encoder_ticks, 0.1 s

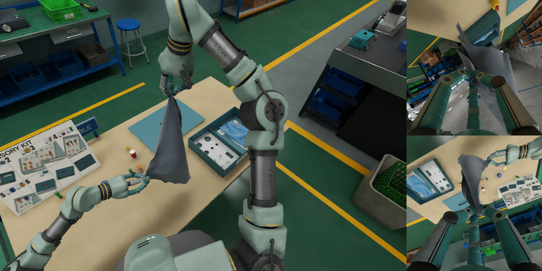R joints 133 18 -88 56 -121 145 106, 518 -127 661, 18 14 -97, 45 87 21, 0, tips 0 -5 148, 8 5 149, -6 4 149. L joints 39 40 -43 121 -118 58 55, 471 20 273, 27 -88 -39, 96 28 3, 1, tips 0 4 148, 8 -7 148, -8 -7 148. Torso joints 454. Base. Camera 14 -30 1062, 59 -25 -77, -33 -94 5
3563,2258,1046,2680,668,3699,3251,0,0,-5,148,8,5,149,-6,4,149,2496,2497,1561,3420,710,2709,2675,1,0,4,148,8,-7,148,-8,-7,148,454,0,0,2048

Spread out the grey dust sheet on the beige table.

3561,2268,1050,2692,675,3690,3228,9,0,10,140,-10,-6,136,13,-7,136,2526,2539,1569,3426,747,2747,2656,2,0,-9,140,-7,4,137,7,4,138,454,0,0,2048
